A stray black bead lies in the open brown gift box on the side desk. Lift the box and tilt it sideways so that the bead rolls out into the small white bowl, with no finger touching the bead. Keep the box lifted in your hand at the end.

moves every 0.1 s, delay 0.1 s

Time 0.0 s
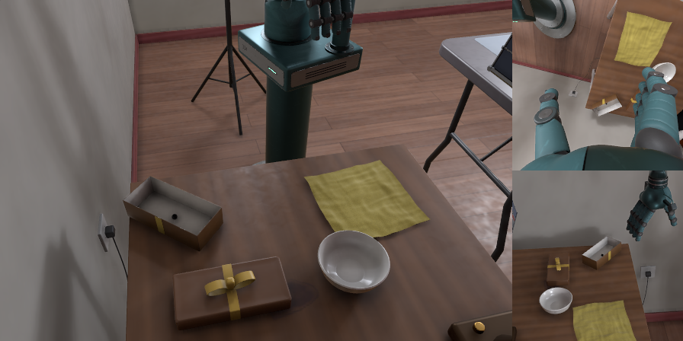C543 R524576439500600500550500413126t500424645i535574647m512574647r488574647l465574647

hold
R494503496500502499500t500503500i500496500m500496500r500496500l500496500
R486509489499504498500t500507500i500493500m500493500r500493500l500493500
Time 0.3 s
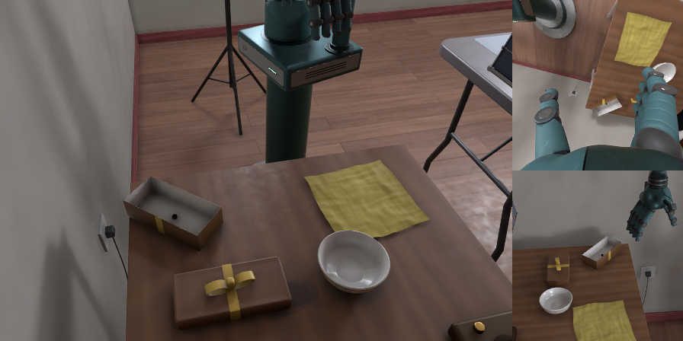C543 R524576439500600500549500413126t500425645i535573647m512573647r488573647l465573647

R475516481499508496500t500510500i500491500m500491500r500491500l500491500
R467522475499510495500t500510499i500491499m500491499r500491499l500491499
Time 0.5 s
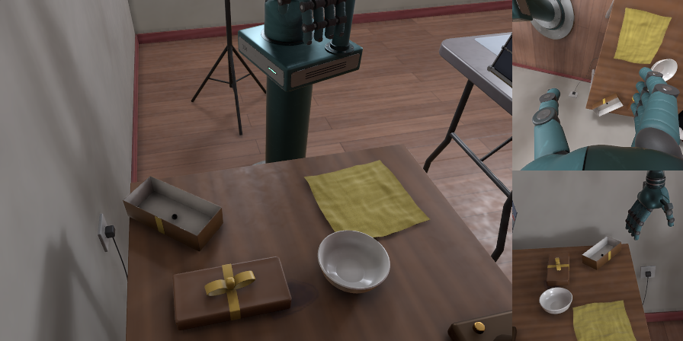C543 R519579435503600499545498411118t500431645i535566647m512566647r488566647l465566647

R461525472498512494500t500507502i500498501m500498501r500498501l500498501
R460527470497513494500t500496500i500501500m500501500r500501500l500501500
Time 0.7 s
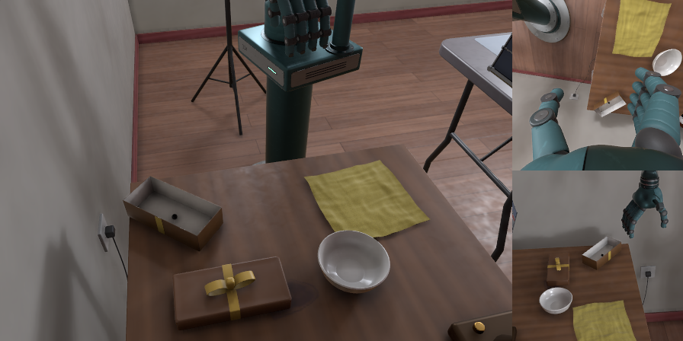C543 R512584430507600498538496407109t500435645i535562647m512562647r488562647l465562647

R459527470497514494500t500498499i500498500m500498500r500498500l500498500
R460528470498514494500t500502498i500497499m500497499r500497499l500497499
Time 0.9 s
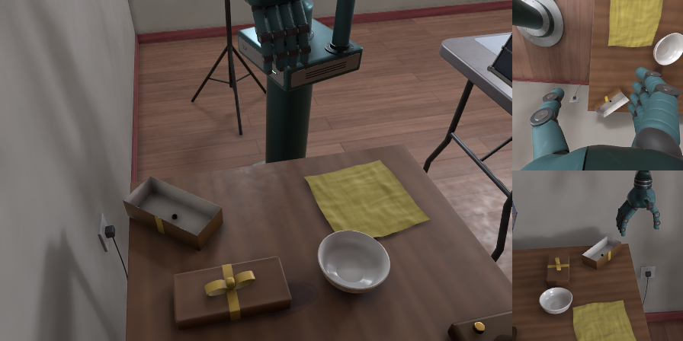C543 R504589423510599495528493404112t500432646i535563647m512563647r488563647l465563647

R460529470498514494500i500497499m500497499r500497499l500497499
R460529470498514493500t500504500i500500499m500500499r500500499l500500499
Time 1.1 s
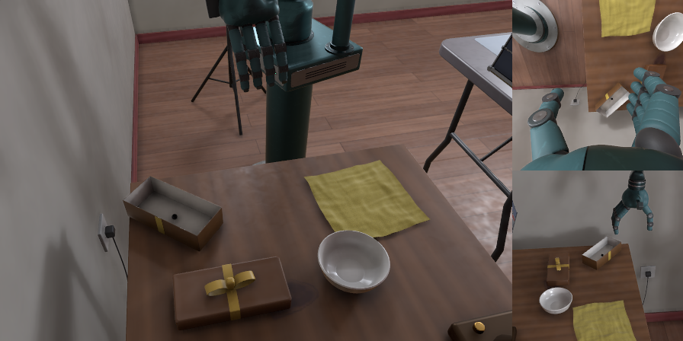C543 R496595417514599493518491402107t500435645i535561647m512561647r488561647l465561647

R459530470497515493500t500514502i500494501m500494501r500494501l500494501
R461530471497515493500t500500499i500499500m500499500r500499500l500499500
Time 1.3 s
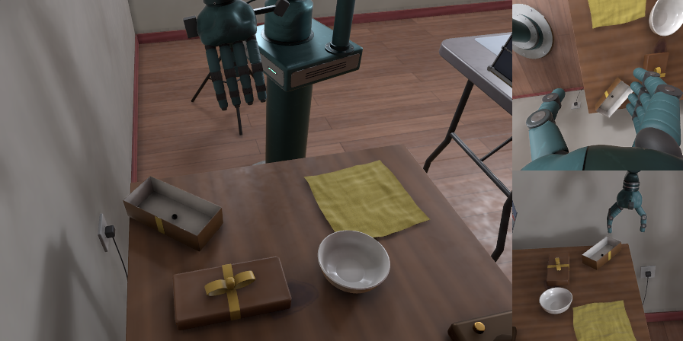C543 R488601411518598490507489401104t500438645i535560646m512560646r488560646l465560646

R462531472497515493500t500502500i500499500m500499500r500499500l500499500
R461533471497515493500t500497499i500502500m500502500r500502500l500502500
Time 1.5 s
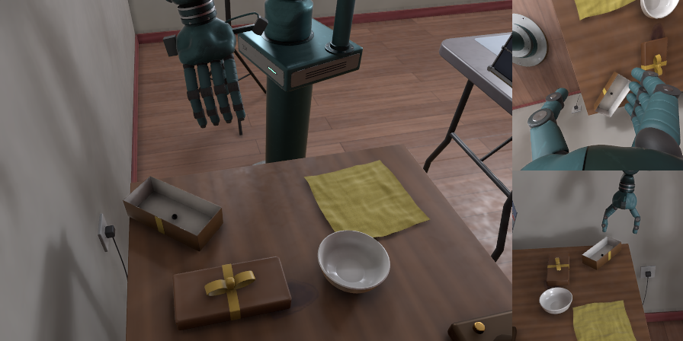C543 R480607405522597487497487401100t500440645i535558647m512558647r488558647l465558647

R462534472497516493500
R464535473497517493500
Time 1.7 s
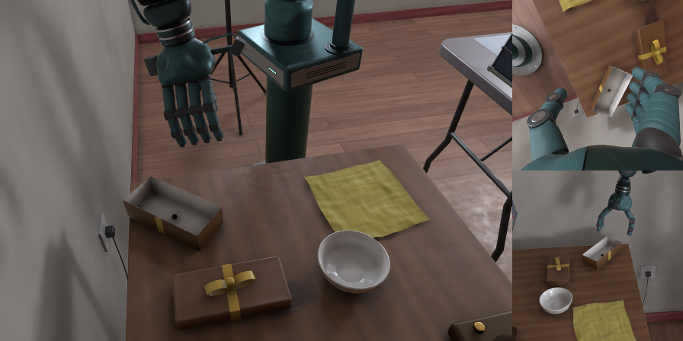C543 R473614399525595483485486402103t500439645i535560647m512560647r488560647l465560647

R465537474497517492500
R465539475497517492500
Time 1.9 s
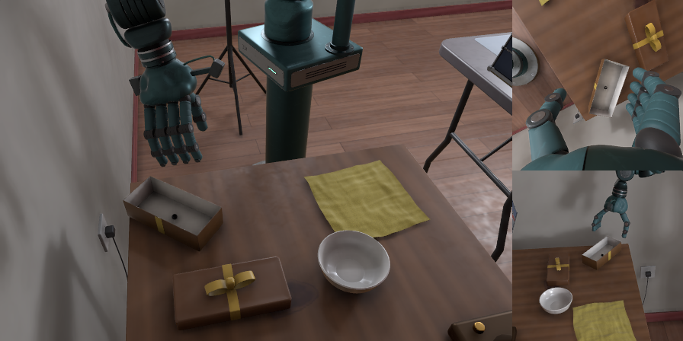C543 R466621394527594478473486405103t500438645i535560647m512560647r488560647l465560647

R470539478497515493500
R477535482497513494500
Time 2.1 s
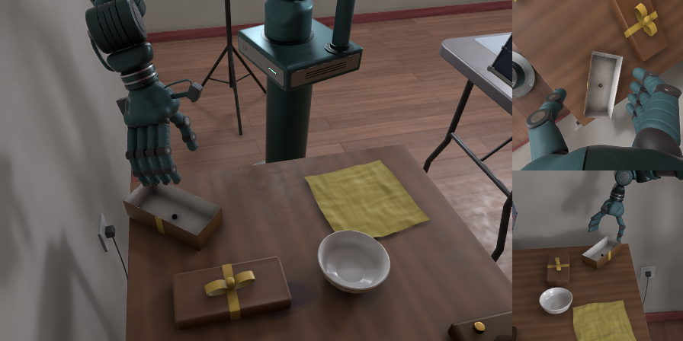C543 R459629389530592473462486409103t500438645i535560647m512560647r488560647l465560647

R484528487498510495500
R490519493499506497500
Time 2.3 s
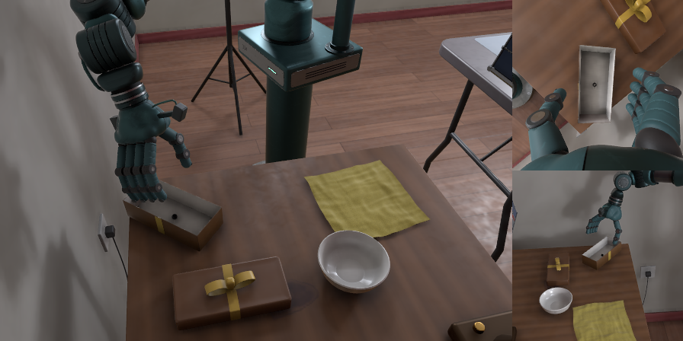C543 R456635386531590470454486412103t500438645i535560647m512560647r488560647l465560647

R496510497
R498504499
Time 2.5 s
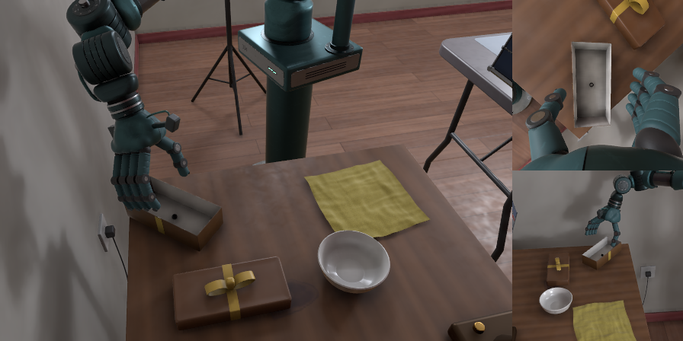C543 R455638385531590469452487413103t500438645i535560647m512560647r488560647l465560647

hold
hold
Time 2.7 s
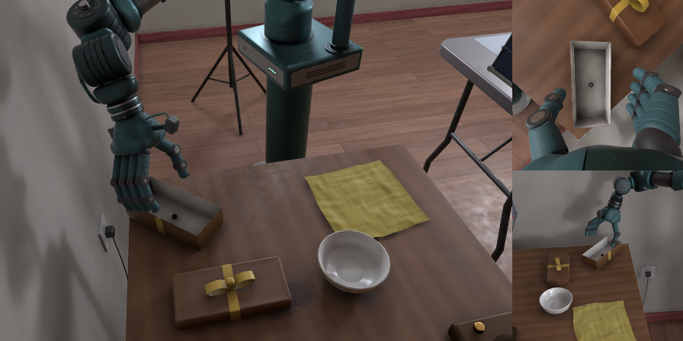C543 R455638385531590469452487413103t500438645i535560647m512560647r488560647l465560647

hold
R504504502t500503500i500498500m500498500r500498500l500498500
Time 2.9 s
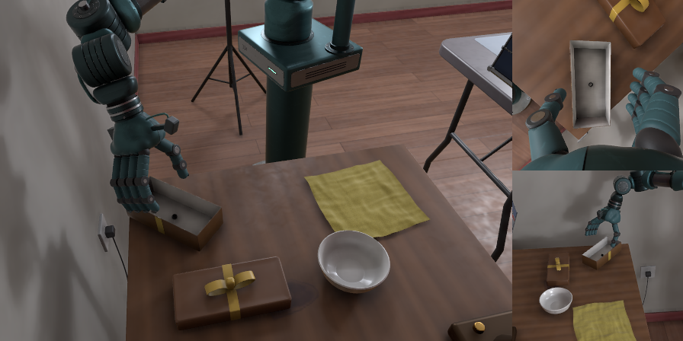C543 R455638385531590469452486413103t500438645i535560647m512560647r488560647l465560647

R507510503500501500500t500505500i500495500m500495500r500495500l500495500
R506520503t500505500
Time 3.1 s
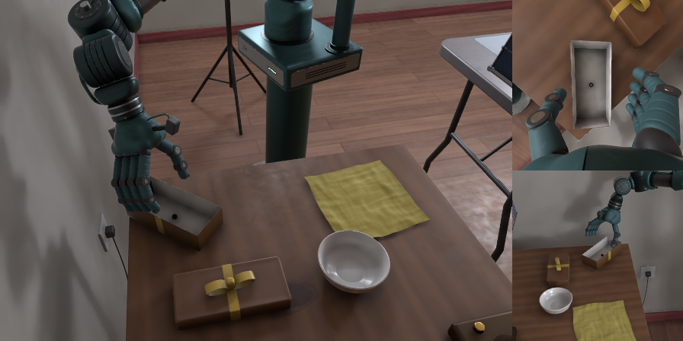C543 R456640386531590469452486413100t500440644i535558647m512558647r488558647l465558647

R502527502i500495500m500495500r500495500l500495500
R501529500i500496500m500496500r500496500l500496500
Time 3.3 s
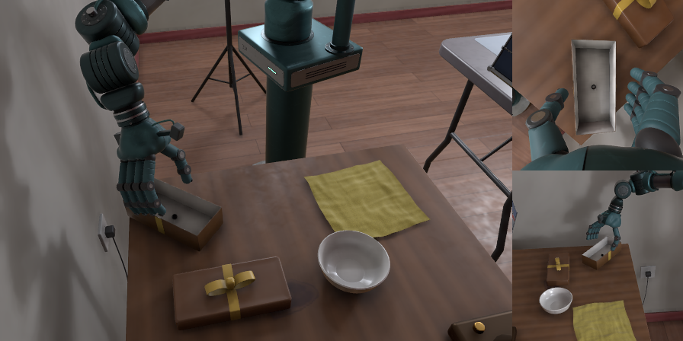C543 R456645386531590469452487413095t500442644i535555647m512555647r488555647l465555647

R501526500t500503500i500495500m500495500r500495500l500495500
R500521500t500507500i500493500m500493500r500493500l500493500
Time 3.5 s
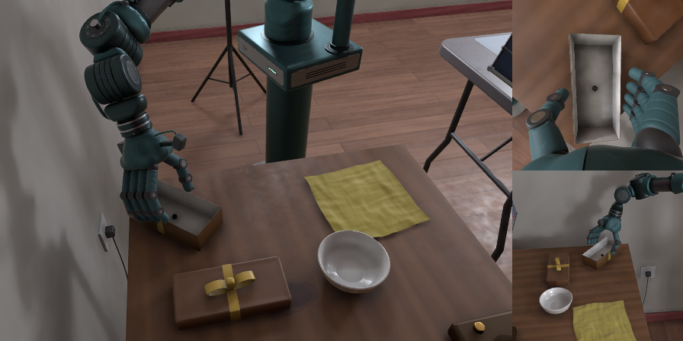C543 R457650386531590469452487413091t500443645i535553647m512553647r488553647l465553647

R499514500t500510500i500495500m500495500r500495500l500495500
R500507500t500510500i500495500m500495500r500495500l500495500
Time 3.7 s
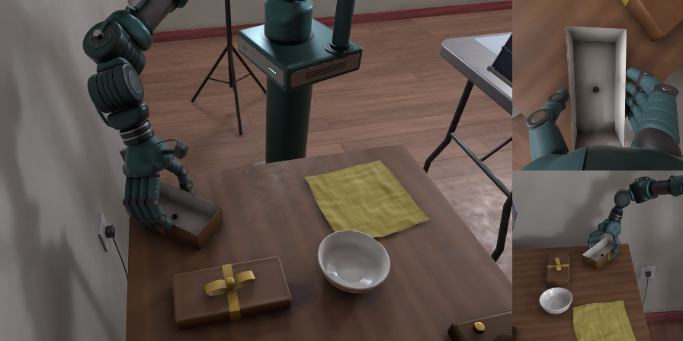C543 R456653386531590469452486414084t500447645i535549647m512549647r488549647l465549647

Rt500499500i500501500m500495500r500495500l500495500
Ri500499500m500499500r500499500l500499500
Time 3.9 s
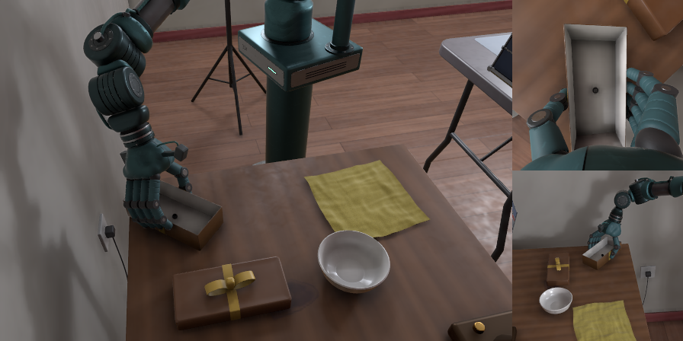C543 R457654386531590468452486414082t500448644i535550646m512548647r488547647l465546647

R500503500t500502500i500497500m500498500r500499500
Rt500509500i500496500m500498500r500498500l500498500
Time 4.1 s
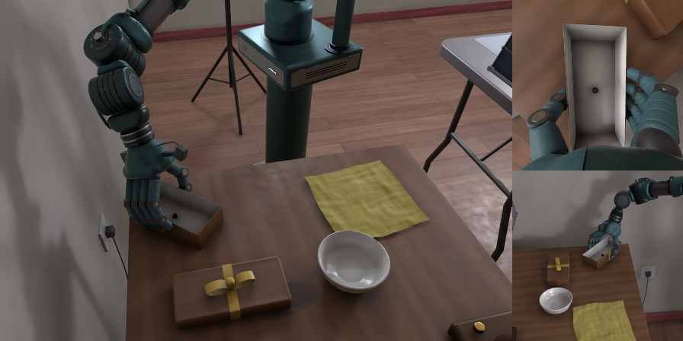C543 R456654386531590469452486414083t500446644i535549646m512548646r488547647l465546647

Rt500512500i500495500m500496500r500497500l500497500
hold
R500495500t500513500i500493500m500493500r500494500l500495500
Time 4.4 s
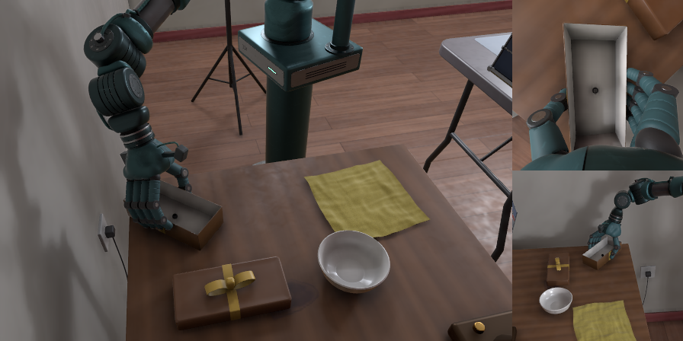C543 R456654386531590469452486414081t500448644i535549646m512548646r488547647l465546647

R500486500i500492500l500494500
R500471500
